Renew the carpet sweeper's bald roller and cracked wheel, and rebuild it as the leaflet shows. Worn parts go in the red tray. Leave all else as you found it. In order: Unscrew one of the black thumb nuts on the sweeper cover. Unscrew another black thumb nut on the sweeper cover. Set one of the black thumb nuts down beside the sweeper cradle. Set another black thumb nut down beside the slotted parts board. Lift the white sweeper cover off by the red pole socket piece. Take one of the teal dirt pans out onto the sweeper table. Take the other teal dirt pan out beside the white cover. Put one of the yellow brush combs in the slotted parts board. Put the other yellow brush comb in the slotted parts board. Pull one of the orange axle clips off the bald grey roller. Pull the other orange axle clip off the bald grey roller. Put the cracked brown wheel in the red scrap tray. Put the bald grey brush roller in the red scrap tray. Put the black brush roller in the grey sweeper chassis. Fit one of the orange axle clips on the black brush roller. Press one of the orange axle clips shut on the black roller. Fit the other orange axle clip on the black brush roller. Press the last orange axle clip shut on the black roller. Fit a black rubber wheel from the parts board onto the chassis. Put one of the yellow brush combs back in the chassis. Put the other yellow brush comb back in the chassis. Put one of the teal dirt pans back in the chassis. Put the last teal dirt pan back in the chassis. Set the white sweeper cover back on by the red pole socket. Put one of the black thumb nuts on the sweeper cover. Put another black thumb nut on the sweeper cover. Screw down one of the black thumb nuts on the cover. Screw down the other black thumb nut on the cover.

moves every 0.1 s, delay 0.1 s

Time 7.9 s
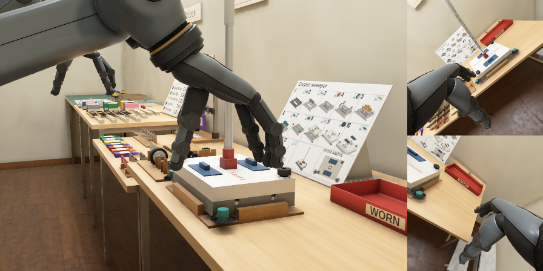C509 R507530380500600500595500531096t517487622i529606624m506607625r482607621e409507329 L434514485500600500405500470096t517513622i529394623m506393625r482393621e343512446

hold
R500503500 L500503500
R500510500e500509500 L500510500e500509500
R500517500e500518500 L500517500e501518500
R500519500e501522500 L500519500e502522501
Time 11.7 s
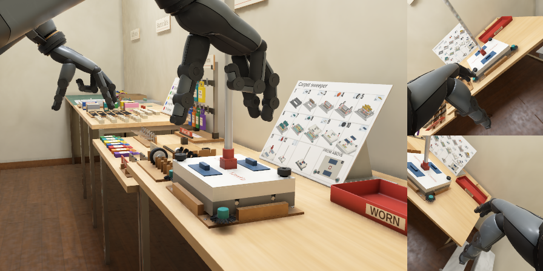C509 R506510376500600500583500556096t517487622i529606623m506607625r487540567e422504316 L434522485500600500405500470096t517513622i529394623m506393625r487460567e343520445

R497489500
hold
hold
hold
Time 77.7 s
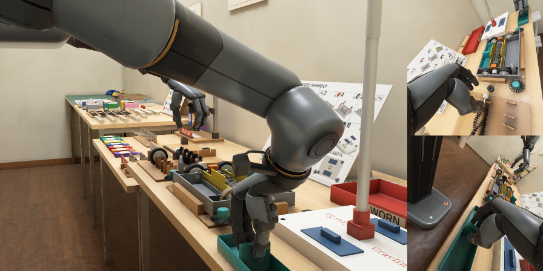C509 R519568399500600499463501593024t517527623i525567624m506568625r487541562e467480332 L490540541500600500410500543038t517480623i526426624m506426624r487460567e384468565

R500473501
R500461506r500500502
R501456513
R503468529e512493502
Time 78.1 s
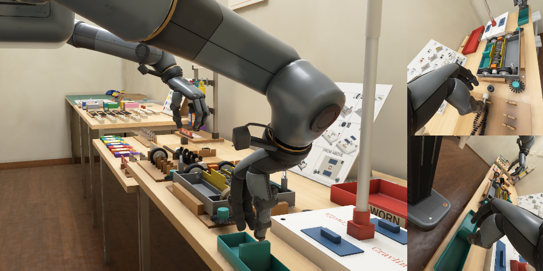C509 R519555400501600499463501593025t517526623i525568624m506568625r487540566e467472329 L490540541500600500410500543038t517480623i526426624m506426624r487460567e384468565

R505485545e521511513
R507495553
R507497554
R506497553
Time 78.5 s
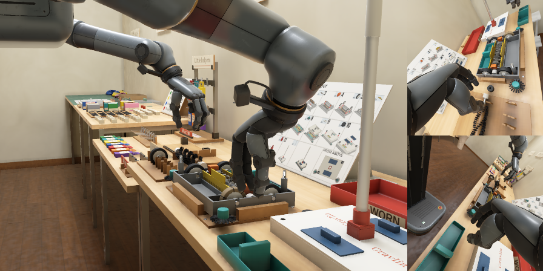C509 R521549420500600499462501593025t517526623i525568624m506568625r487540566e477480337 L490540541500600500410500543038t517480623i526426624m506426624r487460567e384467565

R505497552
R505497553501499500500
R506498553
R506498553
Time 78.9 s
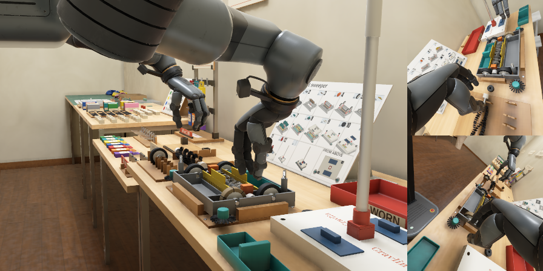C509 R523547443500600499461500592025t517526623i525568624m506568625r487540566e487490352 L490540541500600500410500543038t517480623i526426624m506426624r487460567e384467565

R506497554
R506497553
R506498553
R505498553
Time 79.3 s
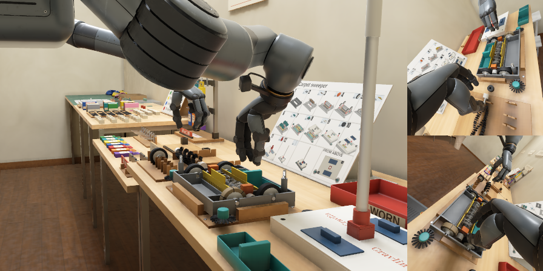C509 R525546466499600499461500592025t517526623i525568624m506568625r487540566e496495370 L490540541500600500410500543038t517480623i526426624m506426624r487460567e384467565

R505498552
R505505546
R505513539
R503519525
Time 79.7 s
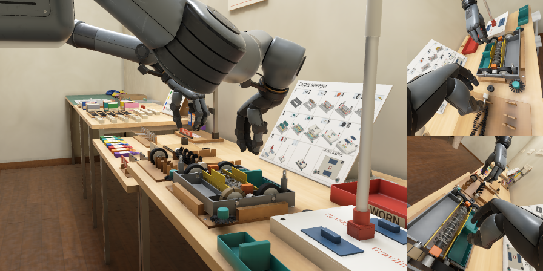C509 R527547486499600499461501592025t517526623i525568624m506568625r487540566e501496385 L490540541500600500410500543038t517480623i526426624m506426624r487460567e384467565

R501521510
R500515501
R500507500
hold
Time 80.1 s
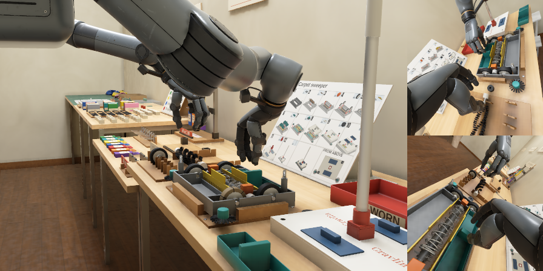C509 R528554493500600499461500592025t517526623i525568624m506568625r487540566e500497393 L490541541500600500410500543038t517480623i526426624m506426624r487460567e384467565

R500501500
hold
hold
hold
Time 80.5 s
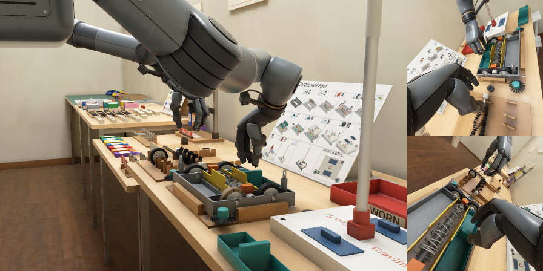C509 R528555493500600500461500592025t517526623i525568624m506568625r487540566e500497393 L490541541500600500410500543038t517480623i526426624m506426624r487460567e384467565

R501507497
R502513496
R501515498
R500514500t500502500i500498500m500497500
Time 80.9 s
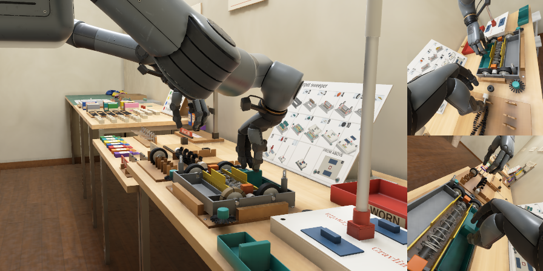C509 R528560492500600500461500592025t517526623i525568624m506568625r487540566e499498394 L490540541500600500410500543038t517480623i526426624m506426624r487460567e384467565

R500511500t500504500i500496500m500495500
R500506500m500495500
R500503500t500504500i500496500m500495500
R500502499t500503500i500496500m500495500
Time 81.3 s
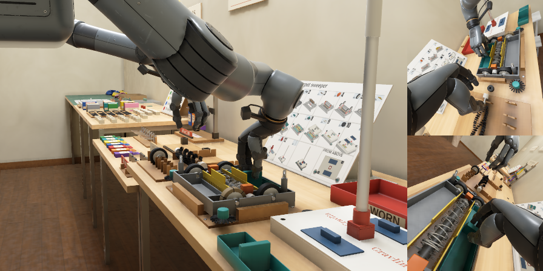C509 R528563492500600500461500592018t517530623i525564624m506563625r487540566e499499395 L490540541500600500410500543038t517480623i526426624m506426624r487460567e384467565

Rt500503500i500496500m500495500
Rt500503500i500496500m500495500
R500500500t500504500i500496500m500499500
Ri500495500m500500499
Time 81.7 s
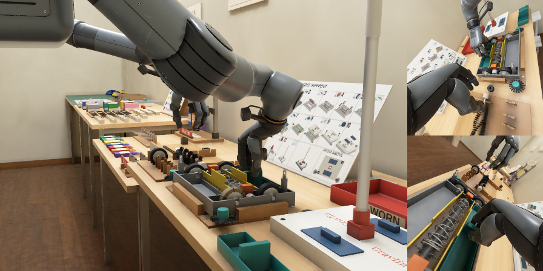C509 R528563492500600500461500592010t517533623i525560625m506559625r487540566e498499395 L490540541500600500410500543038t517480623i526426624m506426624r487460567e384467565

Rt500501500i500499500m500498499
Rt501508498i500497499m500494498r500500499
Rt502515495i499493497m500490497r500500497
Rt502520492i499490496m500489495
R500499499r500500497
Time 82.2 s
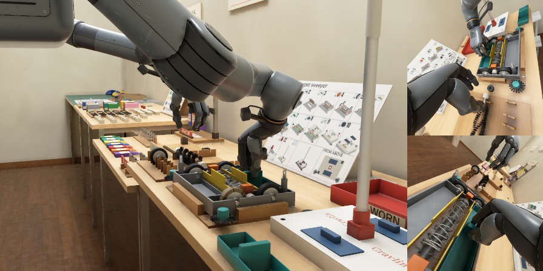C509 R528563492500600500461500592007t517535623i525558624m506558625r487540564e498499395 L490540541500600500410500543038t517480623i526426624m506426624r487460567e384467565

R500492499t502520493i499490497m500488495r500500497
R500484500r500500497
R501479500i499490496r500500497
R500476500
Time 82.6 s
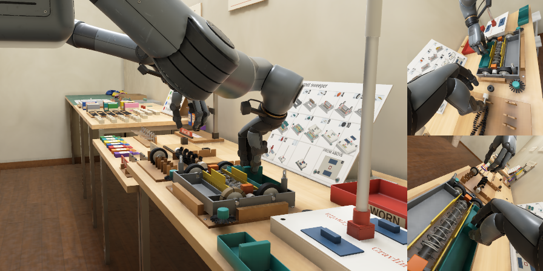C509 R528559492500600500461500592007t516535623i524558625m506558625r487540561e499498394 L490541541500600500410500543038t517480623i526426624m506426624r487460567e384467565

R500468499r500501497
R499460496
R498466481
R496478463t503521492i499491497r500501499
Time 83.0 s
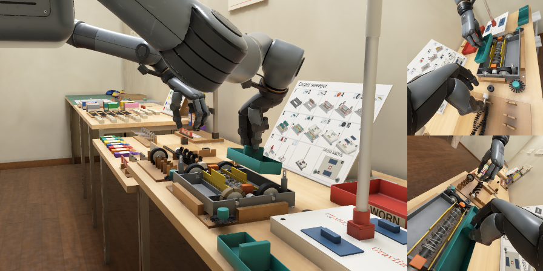C509 R528543489500600500461500592006t516534623i524558624m506557625r487541558e502495387 L490541541500600500410500543038t517480623i526426624m506426624r487460567e384467565

R495490451
R495497447
R495500446
R495501447
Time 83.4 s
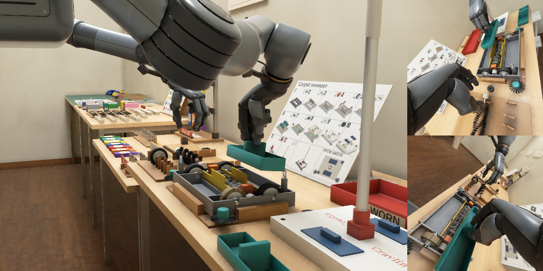C509 R526540466500600500462500592006t516535623i525558625m506557625r487542557e496493367 L490540541500600500410500543038t517480623i526426624m506426624r487460567e384467565

R497501447
R499500447
R502500447
R504501446
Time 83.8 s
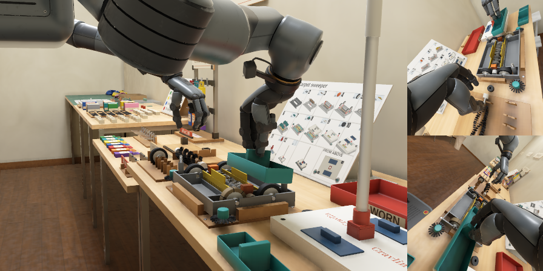C509 R526540443500600500462500592006t516535623i525558625m506557625r487542557e488487350 L490540541500600500410500543038t517480623i526426624m506426624r487460567e384467565

R507501447
R509500448
R510500449
R511501450499501500500
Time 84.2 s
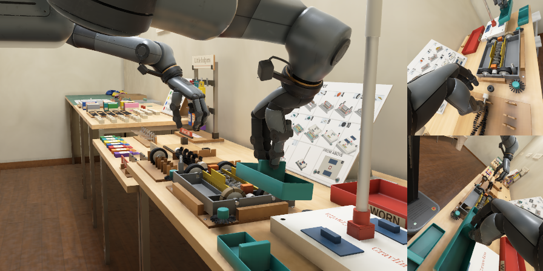C509 R530540421500600500462500592006t516535623i525558625m506557625r487542557e480479338 L490540541500600500410500543038t517480623i526426624m506426624r487460567e384467565

R511507454
R509515461
R505527476
R502535490
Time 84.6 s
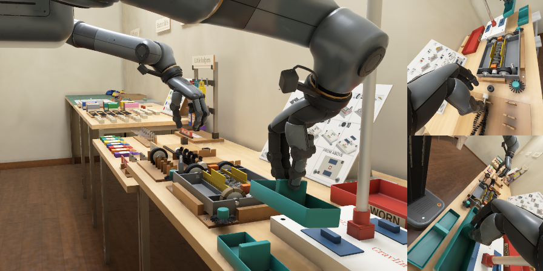C509 R534547404500600500463500593006t516535623i525558625m506557625r487542557e476477335 L490540541500600500410500543038t517480623i526426624m506426624r487460567e384467565

R501539498
R500538501499500500500
R500531501
R500522500
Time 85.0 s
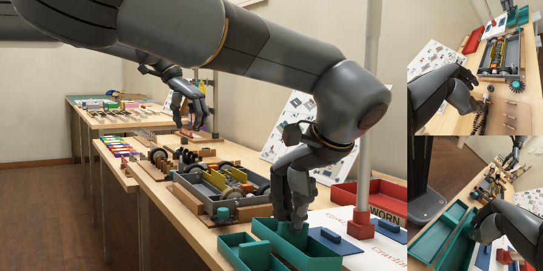C509 R534562404500600499462501593006t517535623i525558625m506557625r487542557e476484339 L490540541500600500410500543038t517480623i526426624m506426624r487460567e384467565

R499515500
R499510500t503515495i499492497m500492496r500501499
R500506500t501505498i500497499m500497499r500500499
R500505499499499500500t499500500i500501500m500501501r500499500
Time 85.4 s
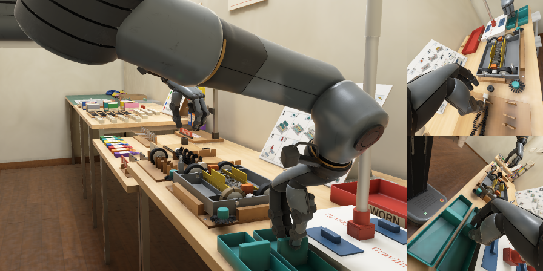C509 R534567404501600499462501593007t517534623i524558624m506556624r486543557e476487341 L490540541500600500410500543038t517480623i526426624m506426624r487460567e384467565

Rt499499500i500502500m500502501r500499501
R501503499500500501500t499499500i500502500m500503500
Rt500498500i500502500m500503500
Rt500495500i501506500m500507500r500500501
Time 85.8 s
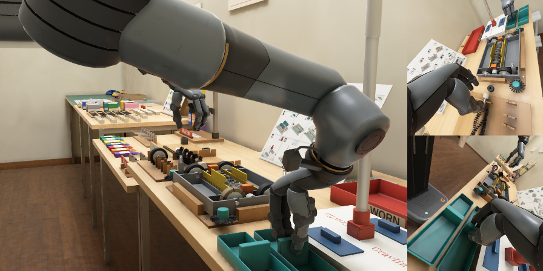C509 R535568404500600499462501592011t516532623i525560625m506559625r487542557e477487341 L490541541500600500410500543038t517480623i526426624m506426624r487460567e384468565

Rt500493500i501508500m500509500r500499505
Rt500495500i501506500m500507499r500499505
Rr500499506
R500499500r500500505 L501500499t500498500i500501500m500501500
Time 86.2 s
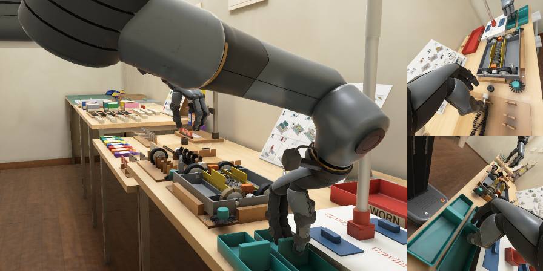C509 R534568404500600499462501592026t516526623i525568625m506568625r487541563e477487341 L490540541500600500410500543038t517480623i526426624m506426624r487460567e384467565

R500489500r500500504e501491494 L503501489500496500500t500493500i499506500m500507500
R500475500r500500502 L507501476500491500500t500489500i499511500m500511500
R500463503 L511501464500487499500t500494500i499510500m500505500
R499457506500501500500 L515501456500483498500t500496500i500504500m500505500
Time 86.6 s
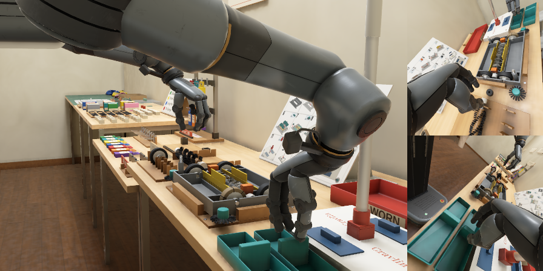C509 R534558404500600499462501592026t516526623i525568625m506568624r487540566e477482338 L493541532500600500405500533020t517472624i525435624m506435624r487460567e385477562

R500464513500509500500 L517501452500481497500t500499500m500501500
R501477520501519500500 L517501452500481497500t500497499i500501500m500503499r500500499
R501486526501525500500 L517501452500481498500t501500500i500500501m500501500r500501500
R502488530500526500500 L516502453500481498500t500499500i500500501m500501500r500501500
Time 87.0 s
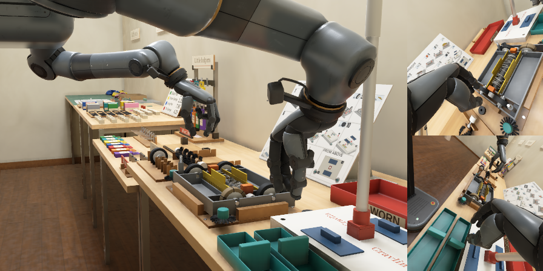C509 R535546412500600499485501599026t516526623i525568625m506568624r487540566e475478335 L501542511503600500400503505017t517470623i525436625m506437624r487460566e392501548

R501489532501526500500 L516502453501481498500t501494499i500502499m500503499r500500499
R501490532501526499500 L516503453501481498500t500501500i500502499m500499500r500499500
R501491530501524499500 L515508457500483498500t500497499i500504499m500502499r500499500
R501491526501521500500 L512516465500486498500t499502501i500499501m500499501r500500501
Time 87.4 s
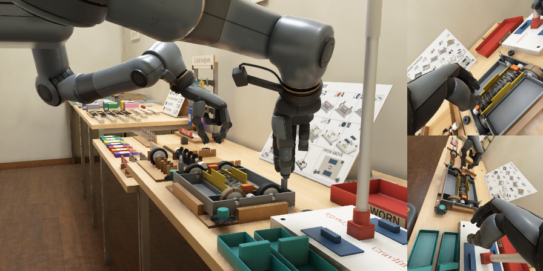C509 R535542424500600499518501598026t516526623i525568625m506568624r487540566e474480335 L507543493505600501402505480014t517468623i525437624m506438624r487460566e401513533

R500494516501514500500 L507521478500492499500t500498500i500499500m500501500
L503522490500497499500t500493498i500502499m500503499r500500498
L501516498t500501500i500501500m500499500r500500501
R500500501 L500508500i500500501r500500501
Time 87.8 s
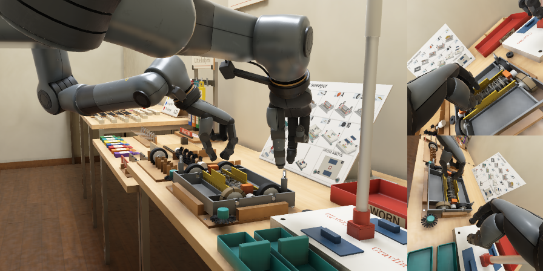C509 R535540430500600500534500594026t516526623i525568625m506568624r487540566e473484337 L510552484506600502405507470009t517464622i525439624m506440623r487460566e406518522

R500500500 Lm500498501r500500501
L500501500i500499500
hold
hold
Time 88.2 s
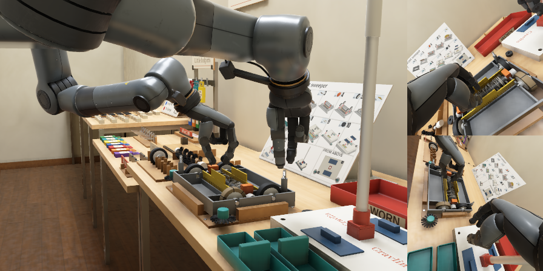C509 R535540430500600500534500594026t516526623i525568625m506568624r487540566e473484337 L510553484507600502405507470015t517469623i525438625m506437624r487460567e406518522

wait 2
L498505498500501500500
L496511497500502500500
L497515498e497498503
L499516499t500498500i500503500m500502500e500499503
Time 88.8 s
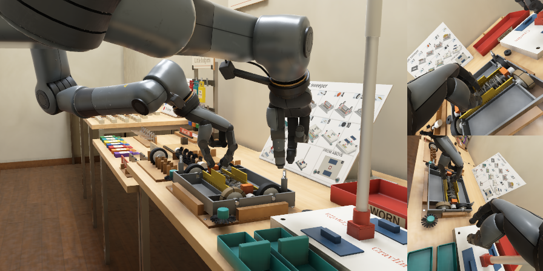C509 R535540430500600500534500594026t516526623i525568625m506568624r487540566e473484337 L509556484507600502404507472015t517469623i525437625m506438624r487460567e405518522

L501512500t500496500i500505500m500505500e500500501
L501507500
L501503500t500496500i500505500m500505500
L500502500t500497500i500505500m500505500
